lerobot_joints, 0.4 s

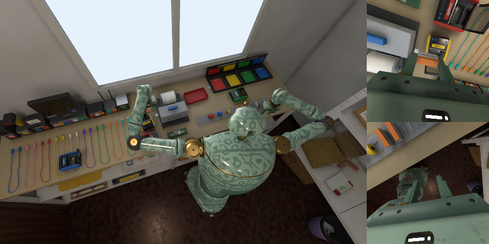R joints 121 73 -94 132 145 -120 99, 373 -297 999, -1 -1 -100, 4 -100 1, 44. L joints 134 89 -105 104 -137 137 -15, 396 509 1020, 0 -1 -100, -36 93 0, 51. Torso joints 250. Base. Camera -214 334 2043, 45 -4 -89, -4 -100 3
{"right_j1.pos": 120.6, "right_j2.pos": 72.7, "right_j3.pos": -93.9, "right_j4.pos": 132.0, "right_j5.pos": 144.8, "right_j6.pos": -120.0, "right_j7.pos": 98.8, "right_grip.pos": 40, "left_j1.pos": 134.4, "left_j2.pos": 88.8, "left_j3.pos": -104.8, "left_j4.pos": 103.5, "left_j5.pos": -136.7, "left_j6.pos": 137.3, "left_j7.pos": -15.2, "left_grip.pos": 47, "t1.pos": 250.1, "forward.pos": 0.0, "left.pos": 0.0, "turn_left.pos": 0.0}

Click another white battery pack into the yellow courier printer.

{"right_j1.pos": 120.3, "right_j2.pos": 73.0, "right_j3.pos": -93.9, "right_j4.pos": 131.7, "right_j5.pos": 144.5, "right_j6.pos": -119.9, "right_j7.pos": 98.2, "right_grip.pos": 40, "left_j1.pos": 134.3, "left_j2.pos": 88.5, "left_j3.pos": -104.8, "left_j4.pos": 103.7, "left_j5.pos": -136.7, "left_j6.pos": 137.4, "left_j7.pos": -14.8, "left_grip.pos": 36, "t1.pos": 250.0, "forward.pos": -11.5, "left.pos": 26.2, "turn_left.pos": 2.8}
